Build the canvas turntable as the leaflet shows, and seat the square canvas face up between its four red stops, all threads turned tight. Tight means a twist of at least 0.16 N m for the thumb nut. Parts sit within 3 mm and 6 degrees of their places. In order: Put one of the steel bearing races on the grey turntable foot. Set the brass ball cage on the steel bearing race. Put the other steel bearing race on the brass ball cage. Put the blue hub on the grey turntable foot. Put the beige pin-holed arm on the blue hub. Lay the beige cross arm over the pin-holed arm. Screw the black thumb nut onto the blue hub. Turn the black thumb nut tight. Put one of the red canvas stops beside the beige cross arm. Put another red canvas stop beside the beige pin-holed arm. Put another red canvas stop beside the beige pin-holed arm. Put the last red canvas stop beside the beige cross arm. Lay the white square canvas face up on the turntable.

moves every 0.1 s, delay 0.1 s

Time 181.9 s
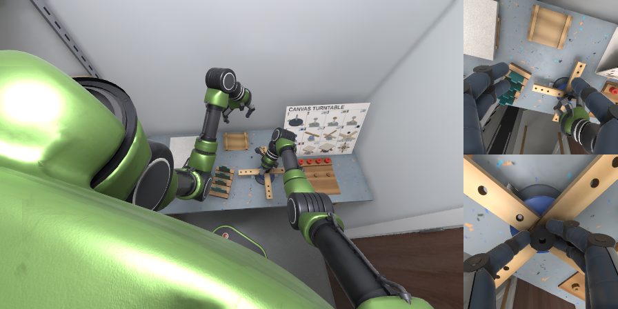C562 R541717346504600503569495572020t500481644i512515646m488520647e550628277 L503656382496600509598502521074t500546645i512455647m488455647e466645303

R504497495499528502500
R504497494499527502500
R504497494499527502500
R504497494500527503500
R503497494500527503500
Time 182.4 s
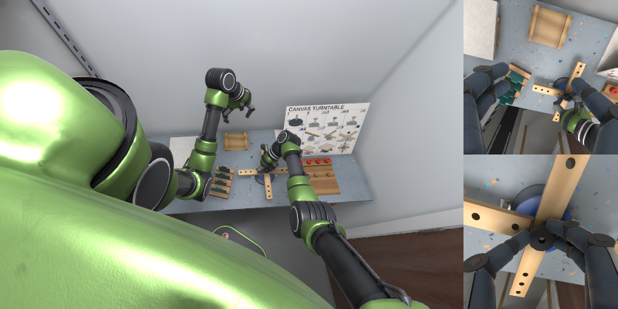C562 R541717347502600500592498540020t500480644i512515646m488520647e552632271 L503656382496600509598502521074t500546645i512455647m488455647e466645302

R503497493500527502500
R502497493500527502500
R502497493500527502500
R502497493500526501500
R501497493500526501500
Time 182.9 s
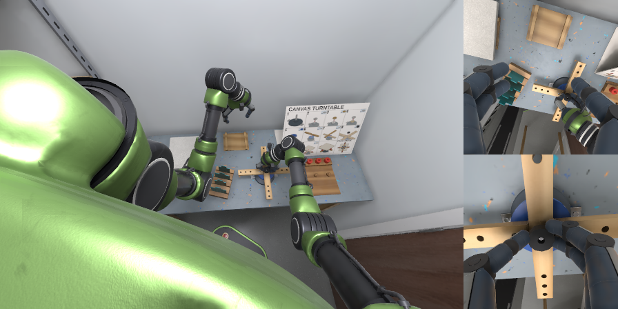C562 R541717347500600500600500502020t500479645i512514646m488519647e553637264 L503656382496600509598503521074t500546645i512455647m488455647e465645302

R501497493500526501500
R500497493500527501500
R500497493500527501500
R499497493500527501500
R499497493501526501500
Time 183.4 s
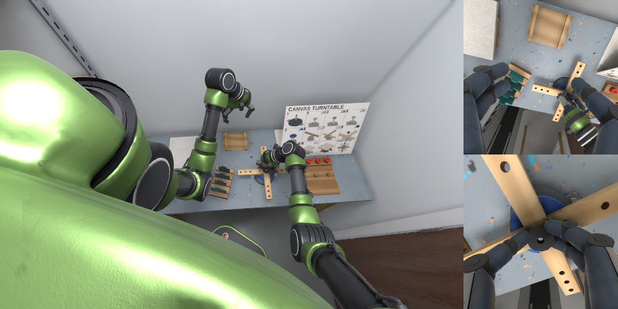C562 R542717347500600499593499464020t500479645i512513646m488518647e552641257 L503656382495600509598503521074t500546645i512455647m488455647e465645303

R499497494501526501500
R499497494501526501500
R498497494500526501500
R498497494500526501500
R498497495501527500500
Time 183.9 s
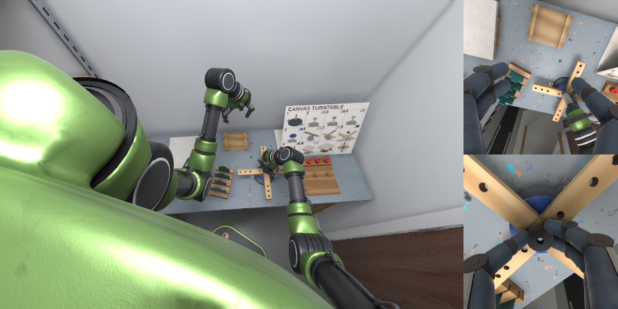C562 R542717347500600499574500432020t500478645i512513646m488518647e551644250 L503656382495600509598503521074t500546645i512455647m488455647e465645303

R498497495501527500500
R497497495501529500500
R497497495501530501500
R497497496501529501500
R497497496501526501500
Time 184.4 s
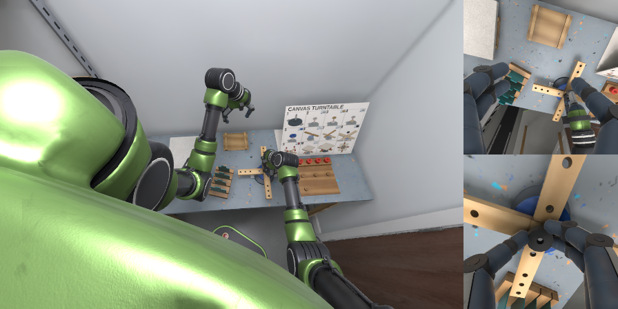C562 R542718347500600499540499408020t500478645i512512646m488518647e549645246 L502656382495600509598503521074t500546645i512455647m488455647e464645303

R497496497501518501500
hold
hold
hold
R497496498501500500500
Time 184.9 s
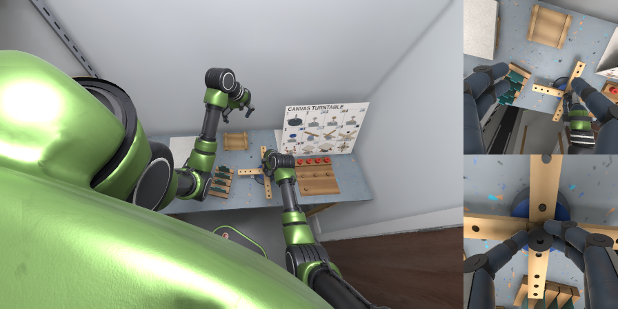C562 R542718347500600500521500402020t500478645i512512645m488518647e548646244 L502656383495600509598503521074t500546645i512455647m488455647e465645304

hold
hold
hold
R500499498500500500500
hold
hold
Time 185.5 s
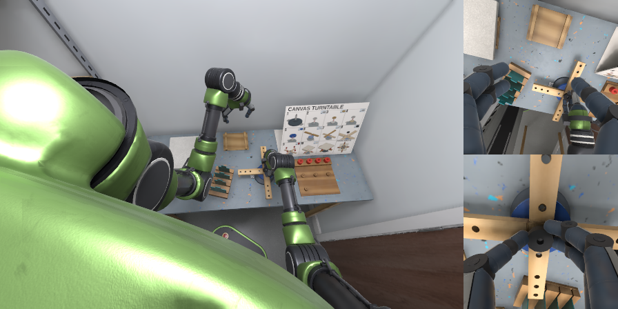C562 R542718347500600499521499402020t500478645i512512645m488518647e548646244 L503656383495600509598503521074t500546645i512455647m488455647e465645304

R499498498
R500499499500500500500
hold
hold
hold
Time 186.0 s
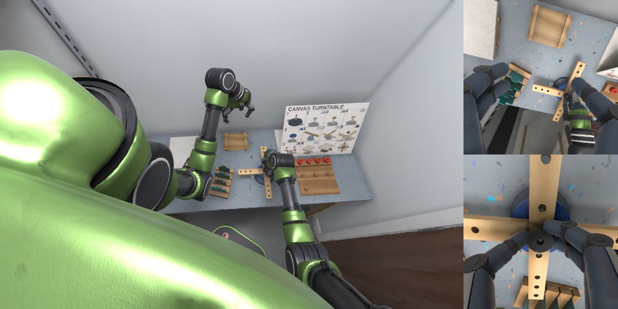C562 R543718347501600498520498402019t500479645i512512645m488518647e548646246 L503656383496600509598503521074t500546645i512455647m488455647e465645304

R500499499500500500500
hold
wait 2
R498497498502499501500t500519492i500489495m500483493
R497496497503497501500t500508497i500495498m500493498
R496496497503490501500t500499500i500501500m500501500
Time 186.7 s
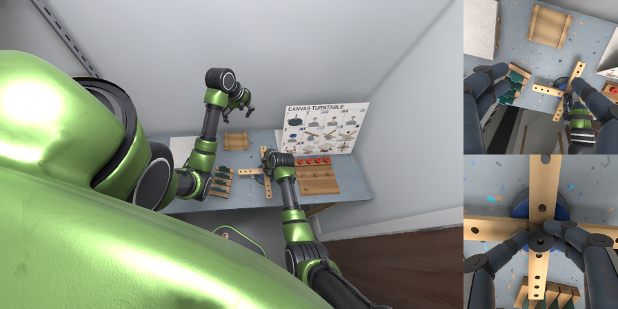C562 R543718347500600498520498402020t500479645i512512645m488518647e548645246 L503656383496600509598503521074t500546645i512455647m488455647e465645304

R496496497502480501500t500499500i500502500m500502500
R497496498501464501500t500498500i500503500m500504500
R497497498500450501500t500498500i500504500m500504500
R498497499501439500500t500496500i500511500m500508500
R499497500501433501500t500495500i500513500
